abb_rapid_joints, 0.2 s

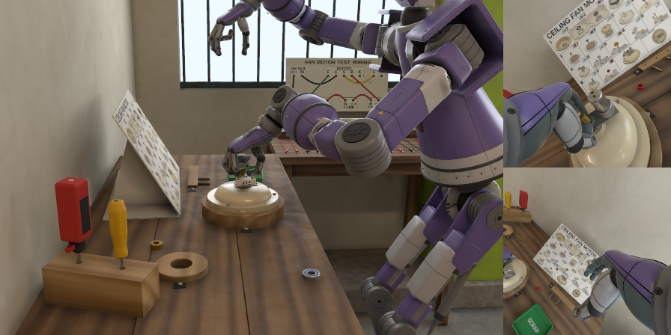R joints 119 59 -66 105 -99 85 -150, 521 -232 393, 0 0 -100, 97 26 0, 62, tips 15 8 125, 24 86 126, 6 85 125, -10 40 66. L joints 72 29 -67 112 20 -91 71, 503 53 99, 3 1 -100, -100 -6 -3, 9, tips 18 -29 107, 18 -63 108, 6 -44 70, -10 -40 61. Torso joints 457. Base. Camera 575 1310 509, -7 -95 -29, -100 7 1
T_ROB_R: MoveAbsJ [118.7,59.5,-66.2,105.3,-98.5,85.0,-149.7], vmax, fine, tool0;
T_ROB_R: g_MoveTo 62.0;
T_ROB_R: Set_thumb [15.0,8.3,124.5];
T_ROB_R: Set_index [24.0,85.7,125.8];
T_ROB_R: Set_middle [6.4,84.9,124.8];
T_ROB_R: Set_ring [-10.0,40.4,65.7];
T_ROB_L: MoveAbsJ [72.0,29.5,-67.0,112.0,19.7,-90.5,70.7], vmax, fine, tool0;
T_ROB_L: g_MoveTo 8.8;
T_ROB_L: Set_thumb [17.9,-29.4,106.6];
T_ROB_L: Set_index [17.9,-62.9,108.3];
T_ROB_L: Set_middle [6.3,-43.5,69.5];
T_ROB_L: Set_ring [-9.9,-40.4,61.5];
Set_torso [456.9];
Set_base [0.0,0.0,0.0];

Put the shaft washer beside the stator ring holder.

T_ROB_R: MoveAbsJ [118.7,59.4,-66.2,105.2,-98.5,84.9,-149.8], vmax, fine, tool0;
T_ROB_R: g_MoveTo 62.3;
T_ROB_R: Set_thumb [15.0,8.4,124.6];
T_ROB_R: Set_index [24.1,85.9,124.9];
T_ROB_R: Set_middle [6.4,85.1,124.9];
T_ROB_R: Set_ring [-10.0,40.6,64.9];
T_ROB_L: MoveAbsJ [72.0,29.5,-67.0,111.8,19.7,-90.4,70.7], vmax, fine, tool0;
T_ROB_L: g_MoveTo 0.0;
T_ROB_L: Set_thumb [17.9,-32.9,104.7];
T_ROB_L: Set_index [18.8,-57.2,106.0];
T_ROB_L: Set_middle [6.3,-43.5,67.6];
T_ROB_L: Set_ring [-9.9,-40.4,59.8];
Set_base [0.0,0.1,0.0];
